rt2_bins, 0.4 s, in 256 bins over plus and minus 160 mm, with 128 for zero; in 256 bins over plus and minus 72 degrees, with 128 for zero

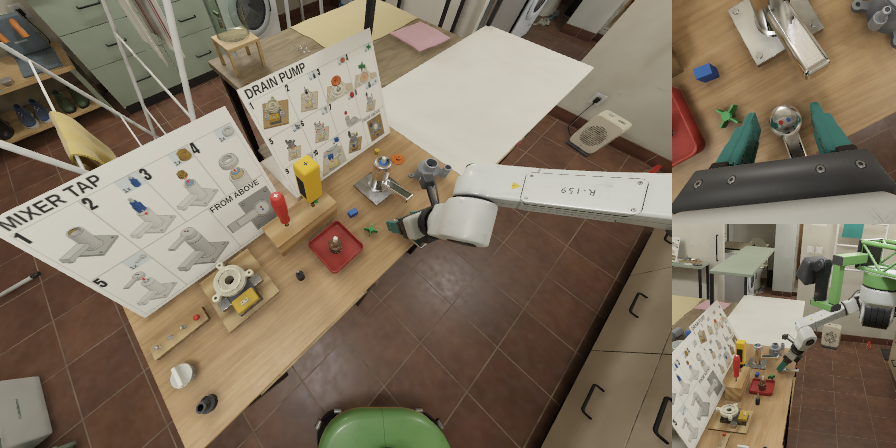R 786 14 38, 47 19 -86, 39 -92 1, 64. Base. Head 0 63. Camera 506 195 571, 45 0 -89, 0 -100 0

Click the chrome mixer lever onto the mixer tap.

0 128 128 115 128 128 128 81 128 128 128 128 128
